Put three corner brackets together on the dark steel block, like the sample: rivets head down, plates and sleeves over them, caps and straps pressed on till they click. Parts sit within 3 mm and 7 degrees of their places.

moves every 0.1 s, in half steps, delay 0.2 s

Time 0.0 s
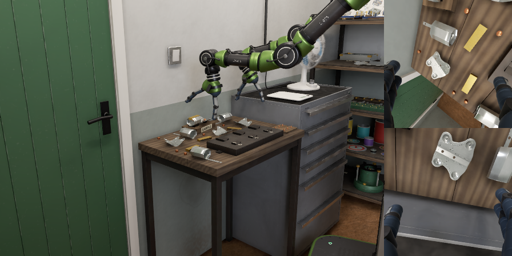C516 R576608757500600500411500545126t500425646i512574647m488574647e634522728 L508600667457588522578548460126t500575645i512426647m488426647e595537623

R507496497 L503498499
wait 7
R504496498
Rt500501500i500499500m500499500 Lt500499500i500501500m500501500
R491492504504496509500t500509500i500491500m500491500 L512498481500506500500t500491500i500509500m500509500
R470488514512488522500t500512500i500488500m500488500 L525500452500516500500t500488500i500512500m500512500
R453478527521476534500t500511500i500489500m500489500 L539500418498532503500t500489500i500511500m500511500
R442464532527462540500t500510499i500490499m500490499 L547498390496548510500t500489500i500511500m500511500
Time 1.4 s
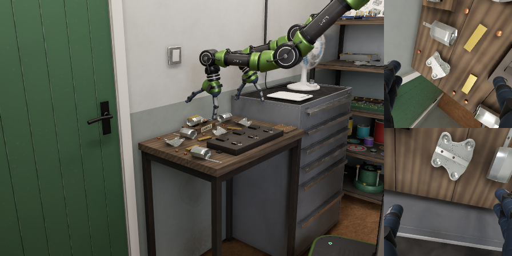C516 R575608757498600501410497544121t500430646i512568647m488568647e635524727 L508600666458588522578548459122t500570646i512431647m488431647e597540621

R447452536531450541500t500511500i500489500m500489500 L556498372493560512500t500489500i500511500m500511500
R460446534534442535500t500511500i500489500m500489500 L565502364488564509500t500489500i500511500m500511500
R492442528533436523500t500512500i500488500m500488500 L573506364480564502500t500489500i500511500m500511500
R531440522534430507500t500511497i500489496m500489496 L574510365476562497500t500489500i500511500m500511500
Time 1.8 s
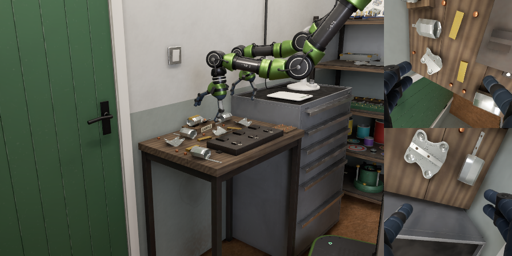C516 R565602763474596512406471520094t500444646i512555647m488555647e642534722 L516600648461587532560550438094t500556646i512445647m488445647e611551609

R566442519532428489500t500511493i500489492m500489492 L578510367474560493500t500489500i500511500m500511500
R586448520533428478500t500512487i500487486m500487486 L579510368473556490500t500489500i500512500m500512500
R600458522528430470500t500512486i500488487m500488487 L584510371473552486500t500489500i500512500m500512500
R610470524523430463500t500511490i500489491m500489491 L590510374474550481500t500488500i500512500m500512500
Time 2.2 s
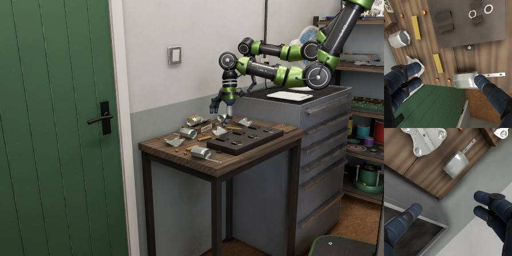C516 R569592768464592517408469475065t500458642i512540642m488540642e653545716 L529602625475591532533539414068t500543646i512458647m488458647e623557601

R626482517515432457500t500511495i500490496m500490496 L593508376478548479500t500488500i500512500m500512500
R641492507503436453500t500510499i500490499m500490499 L592508378479548480500t500487500i500513500m500513500
R651500492492440455500t500512500i500488500m500488500 L589506376481550486500t500487500i500513500m500513500
R655504478483444459500t500502500i500499500m500499500 L584506371481554493500t500494498i500505499m500505499
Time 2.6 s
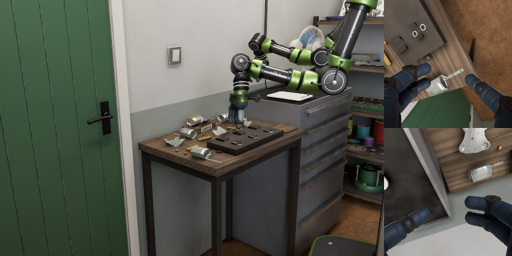C516 R589587771477596516423492436037t500472630i512526631m488526631e665552712 L545604603493597524509525404041t500529646i512472647m488472647e634560596

R657506475482444468500t500508496i500494498m500494498 L582506367481558500500t500481493i500515495m500515495
R656504479486444477500t500504500i500496500m500496500 L582508367482560503500t500495499i500504499m500504499
R659502483491456488500t500508496i500494498m500494498 L581508369482560506500t500485494i500513496m500513496
R660502481495474492500t500514492i500488495m500488495 L579506372484558507500t500506503i500496502m500496502
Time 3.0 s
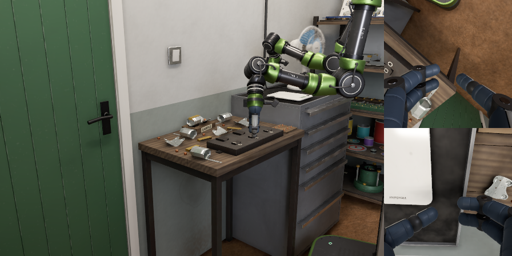C516 R615588768496600503448501414021t500481628i512519630m488519630e681559706 L560605580503599514478515403012t500514643i512485645m488485645e649562594

R659502479t500502499i500498499m500498499 L573506383486554508500t500506503i500496502m500496502
R654502475t500507497i500493498m500493498 L564504396486548508500i500494503m500494503
R642502475t500493506i500504504m500504504 L552504412489538507500
R627504477 L544504426491528506500
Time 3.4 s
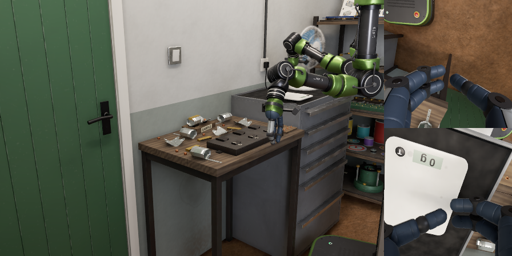C516 R643588765499600500462500407004t500490624i512511627m488511627e700562695 L573606559503600505447506415014t500515645i512485646m488485646e663562598

R606508481 L530502448495518504500
R586514483 L518502471
R558512489i500501500m500501500
R530508493
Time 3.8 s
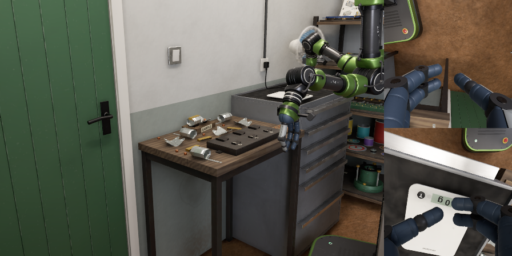C516 R664589762500600500462500407012t500485629i512514631m488514631e711561682 L580607547500600501434500425017t500517646i512483647m488483647e666561602

hold
hold
R502500501
hold
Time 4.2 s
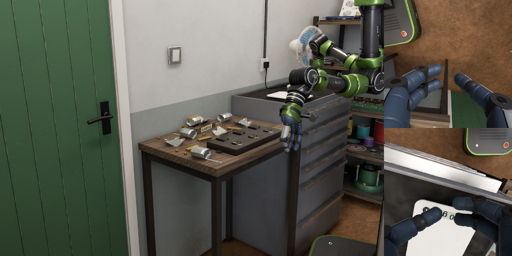C516 R669591761500600500462500407013t500484629i512514631m488514631e713561679 L580607546500600500433500425017t500517646i512483647m488483647e666561602

hold
hold
R503500499 L503500499
hold
L503498499
R503498499 L503498499
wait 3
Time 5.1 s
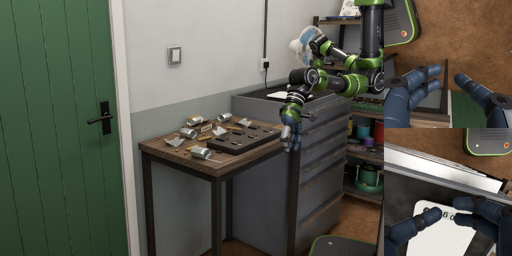C516 R669591761500600500462500407013t500484629i512514631m488514631e713561679 L580607546500600500433500425017t500517646i512483647m488483647e666561602

hold
B502505499
B506512499
B510520498
B514527497
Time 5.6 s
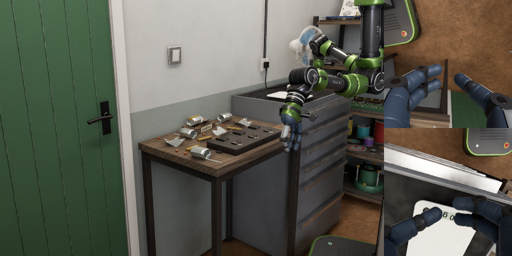C516 R669591760500600500462500407013t500484629i512514631m488514631e711561677 L579606546500600500433500425017t500517646i512483647m488483647e664561601

B518535496
B521541495
B524546494
B526551494
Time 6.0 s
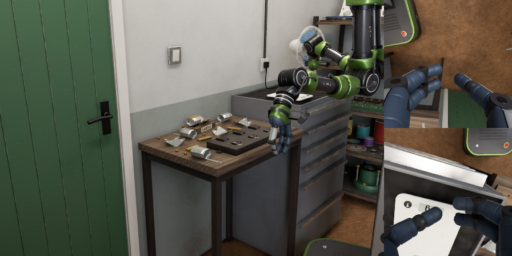C516 R656591750500600500461500408013t500484629i512514631m488514631e698561668 L564607537500600500433500426017t500517646i512483647m488483647e650561592

B528555494
B530558493
B531560493
B531562493
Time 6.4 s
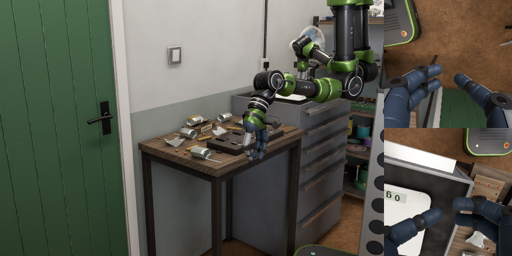C516 R637591735500600500459500409013t500484629i512514631m488514631e677561652 L541607524500600500431500428017t500517646i512483647m488483647e628561577

B531562493
B531561493
B530559493
B529556493
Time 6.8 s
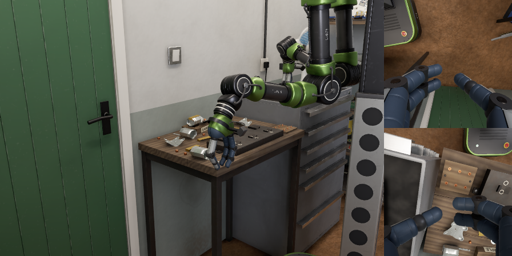C516 R614591718500600500457500410013t500484629i512514631m488514631e653561634 L513607509500600500430500429017t500517646i512483647m488483647e602561561

B527552494
B524547494
B521542495
B518536496
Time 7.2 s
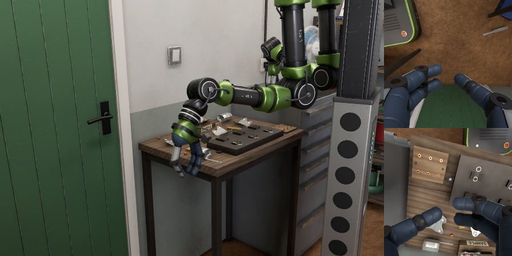C516 R594591704500600500456500410013t500484629i512514631m488514631e632561620 L489607497500600500428500430017t500517646i512483647m488483647e580561547

B515529497
B511521497
B507514498
hold
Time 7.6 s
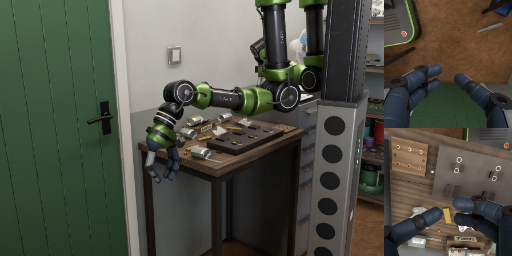C516 R583591697500600500455500411013t500484629i512514631m488514631e620561612 L476607491500600500427500431017t500517646i512483647m488483647e567561540

hold
hold
hold
hold
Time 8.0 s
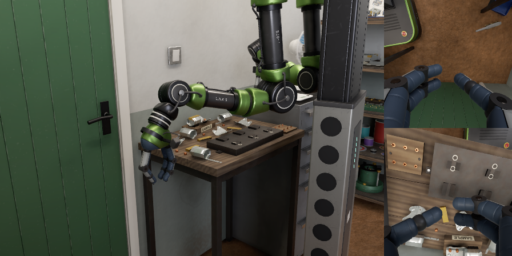C516 R583591696500600500454500411013t500484629i512514631m488514631e618561611 L475607491500600500427500431017t500517646i512483647m488483647e566561539

hold
R518512516 L467498496500488500500
R542524535500502500500 L437490499500474500500
R564536556500516500500 L402484498500458500500
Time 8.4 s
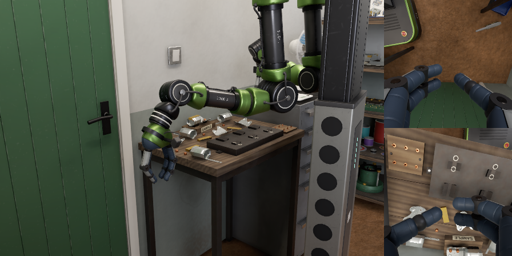C516 R583591697500600500455500411013t500484629i512514631m488514631e618561611 L474607490500600500428500430017t500517646i512483647m488483647e565561538

R571542563500530500500 L378480500500446500500
R566540560500550500500 L360478498500436500500
R557536552501564498500 L351478497500432500500
R551532546501574498500 L348476498500430500500
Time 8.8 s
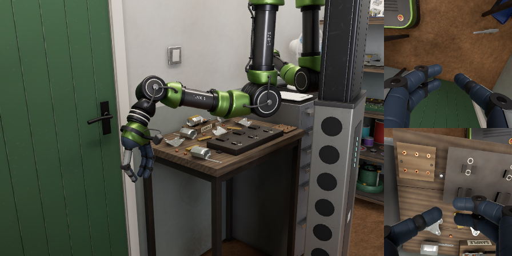C516 R594598707500600499442499419013t500484629i512514631m488514631e613561614 L455604490500600501451501413017t500517646i512483647m488483647e544562530

R551532543501578498500 L350476499500430500500
R549532542501578498500 L353474498497430501500
R549534542501578498500 L360476498497434501500
R549536542501578498500 L374478498499440502500
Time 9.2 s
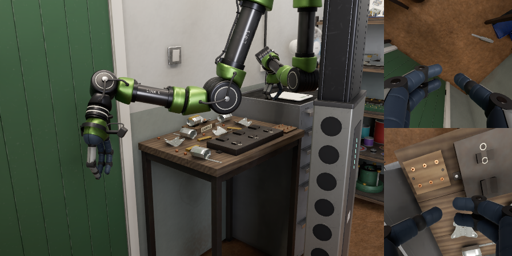C516 R602604715500600500412500452013t500484629i512514631m488514631e609562624 L428601489501600501491501400017t500517646i512483647m488483647e514554524

R548538539500578500500 L391480498500448500500
R547540538500578500500 L412484497500458500500
R543544536500578500500 L432486500500470500500
R542556535501574498500 L461490499499482502500
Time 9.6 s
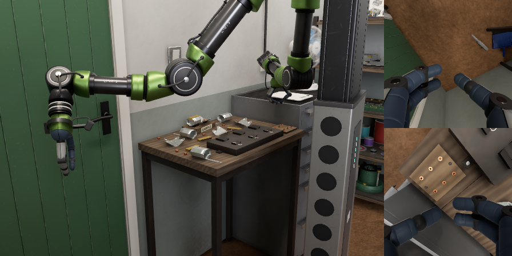C516 R610610722500600500400500497013t500484629i512514631m488514631e607562636 L408598489501600500524500403017t500517646i512483647m488483647e488538521

R538566530501566498500
R525580520500546500500
R515588509500526500500 L502498501
R506584501
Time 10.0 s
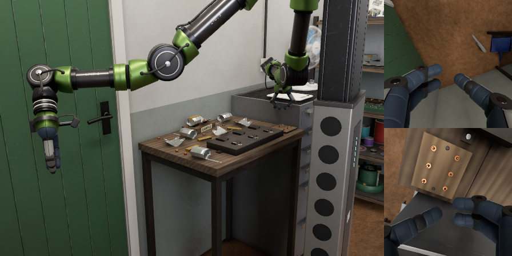C516 R616621727500600500407500536013t500484629i512514631m488514631e607560648 L402597489500600500531500405017t500517646i512483647m488483647e482531520

R503570499
R501544498
hold
hold
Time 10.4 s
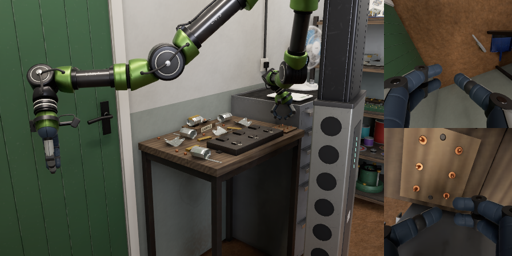C516 R616634727500600500409500540013t500484629i512514631m488514631e607559651 L402597489500600500531500405017t500517646i512483647m488483647e481531520

hold
R501500498
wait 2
L504496500
hold
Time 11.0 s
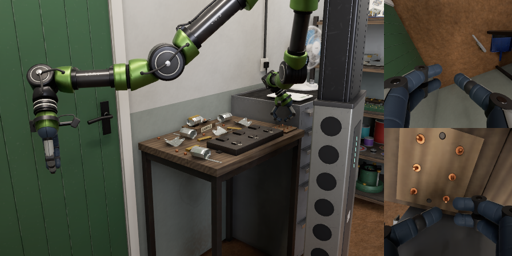C516 R616635727500600500408500540013t500484629i512514631m488514631e607559651 L402597489500600500531500405017t500517646i512483647m488483647e482531520

hold
hold
hold
R506510501
R508522503
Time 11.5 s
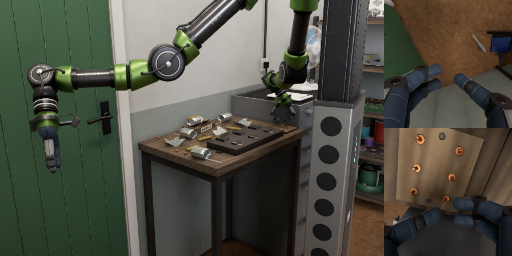C516 R616635727500600500408500540013t500484629i512514631m488514631e607559651 L403597489500600500531500405017t500517646i512483647m488483647e482531520

R508528503
R506526501 L503498499
R504520500
R503514499
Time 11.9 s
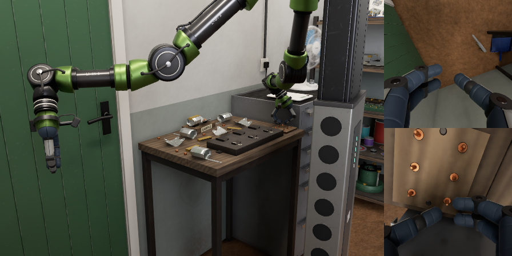C516 R617639728500600500408500540013t500484629i512514631m488514631e607558652 L403597489500600500531500405017t500517646i512483647m488483647e482531520

hold
hold
hold
R501500498499500502500
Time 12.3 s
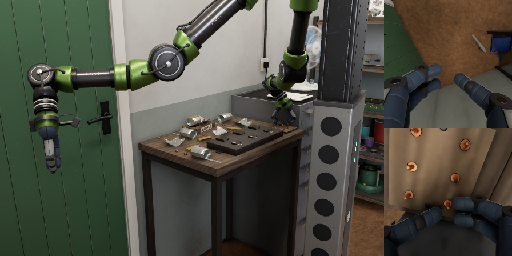C516 R617640728500600500408500540013t500484629i512514631m488514631e607558653 L403597489500600500531500405017t500517646i512483647m488483647e482531520

hold
Rt500500501
R499500497
hold
R501504498
hold
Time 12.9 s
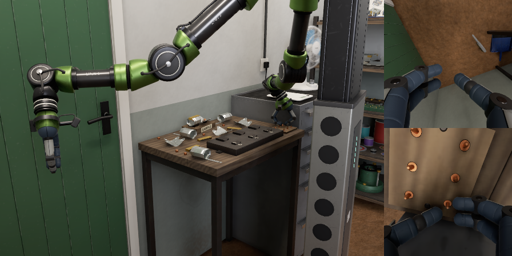C516 R617640728500600500408500540013t500485629i512514631m488514631e607558653 L403597489500600500531500405017t500517646i512483647m488483647e482531520

hold
R501504498t500499501
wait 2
Rt500504501i500495500m500495500
Rt500505500
R501506498i500495500m500495500
Rt500505500i500495500m500495500
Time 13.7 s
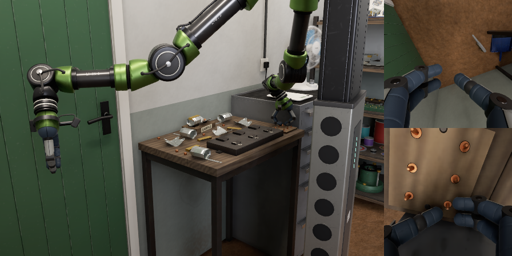C516 R617640728500600500408500540009t500486629i512513631m488513631e607558653 L403597489500600500531500405017t500517646i512483647m488483647e482531520

Rt500504501i500495500m500495500
Rt500504501i500495500m500495500
R502504501t500499500i500499499m500500499
Rt500500499i500498498m500500499
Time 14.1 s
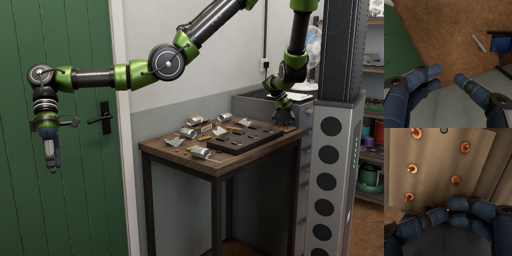C516 R617640727500600500408500540000t500492629i512508631m488507631e607558653 L403597489500600500531500405017t500517646i512483647m488483647e482531520

hold
Rt500502500i500497499m500498500
hold
hold
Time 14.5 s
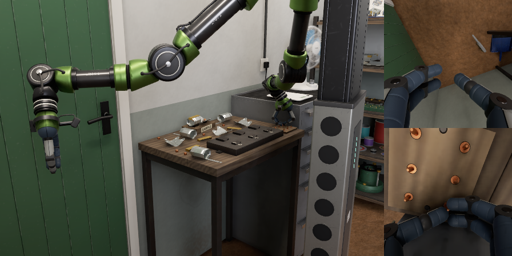C516 R617641727500600500408500540000t500492628i512507630m488506630e607558653 L402597489500600500531500405017t500517646i512483647m488483647e482531520

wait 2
R502502501
R502500501
R502498501
R502496501
R503494499
R503494499
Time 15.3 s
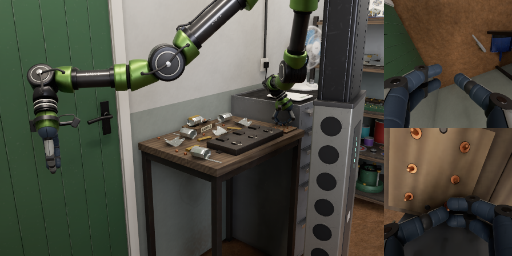C516 R617640727500600500408500540000t500492629i512507631m488504630e607558653 L402597489500600500531500405017t500517646i512483647m488483647e482531520

hold
hold
hold
R502492501
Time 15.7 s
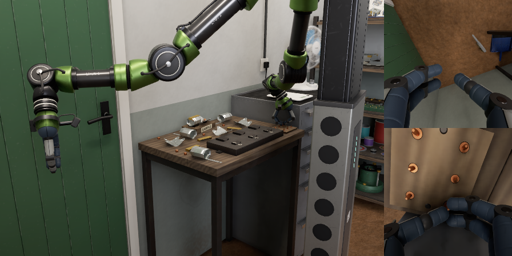C516 R617640727500600500408500540000t500493629i512507631m488504630e607558652 L403597489500600500531500405017t500517646i512483647m488483647e482531520

R500482500500498500500
R501464498500494500500
R497450493499488502500
R477450469499476502500
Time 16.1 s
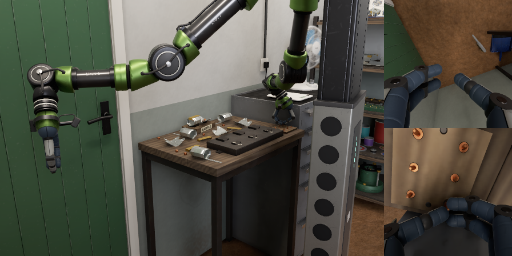C516 R617638728500600500408500540000t500493629i512507631m488504630e607559651 L403597489500600500531500405017t500517646i512483647m488483647e482531520

R450460441501462503500
R425476411500450504500
R412484396500442504500
R404492389500438504500
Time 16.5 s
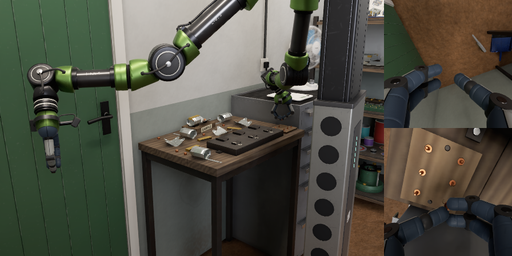C516 R611630722499600500403499525000t500493629i512507631m488504630e607561639 L403597489500600500531500405017t500517646i512483647m488483647e482531520

R403496386499436506500
R403498386499434506500
R402500388499434506500
R402500388497434505500
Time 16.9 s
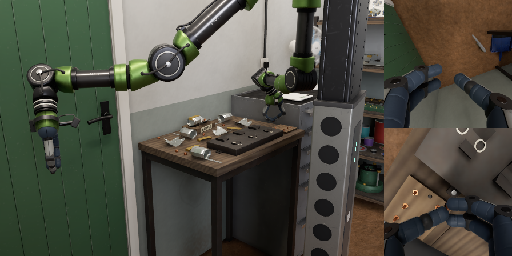C516 R595628702497600499401497488000t500493629i512507631m488504630e612562619 L402597489500600500531500405017t500517646i512483647m488483647e482531520

R402500388496436507500
R402500388496436507500
R401500387496436507500
R401500387494434506500
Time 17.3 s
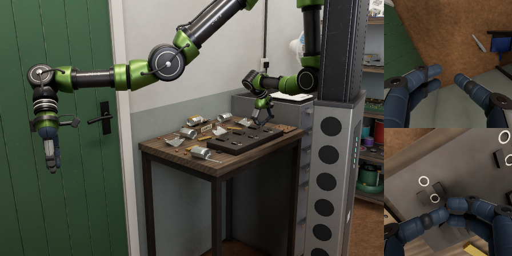C516 R578628683496600496413495451000t500493629i512507631m488504630e622560612 L402597489500600500531500405017t500517646i512483647m488483647e482531520

R401502387495436504500
R403502391493438503500
R405502394493440503500
R414502404493446503500
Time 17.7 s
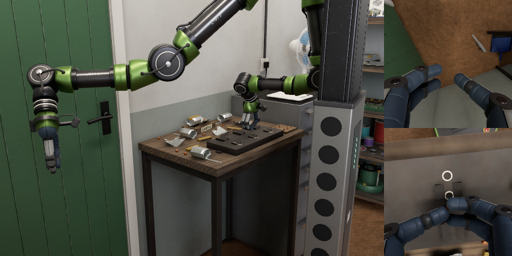C516 R561628663497600493438492422000t500493629i512507631m488504630e629560617 L403597489500600500531500405017t500517646i512483647m488483647e482531520

R425506416495454504500
R446518439496466502500
R465528462496478502500
R486526482
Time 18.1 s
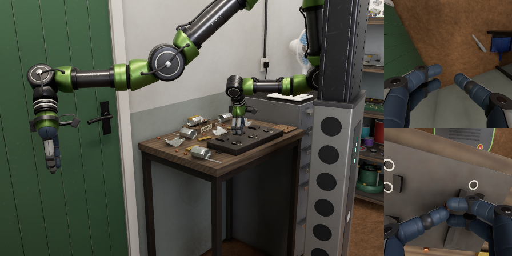C516 R546629647499599490465490407000t500493629i512507631m488504630e625561623 L402597489500600500531500405017t500517646i512483647m488483647e482531520

hold
R501504498499498502500
hold
R502500501
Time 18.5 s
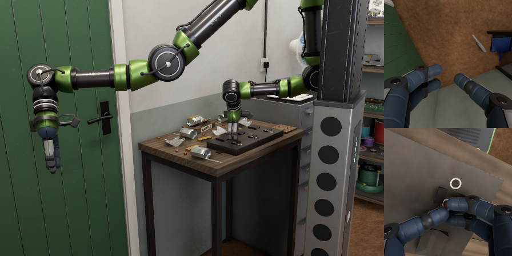C516 R543632643499599488471489405000t500493629i512507631m488504630e624561624 L402597489500600500531500405017t500517646i512483647m488483647e482531520

hold
R499500502
R498502503
R498504503
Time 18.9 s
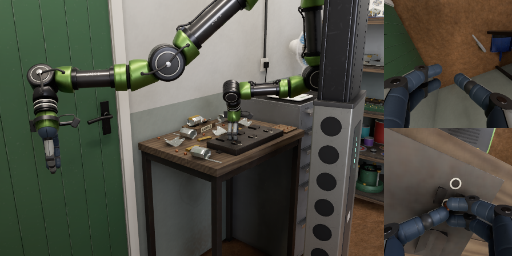C516 R543633643499599488472488405000t500493629i512507631m488504630e624561624 L402597489500600500531500405017t500517646i512483647m488483647e482531520

R498506503
R499510502
R502512501
R503510499
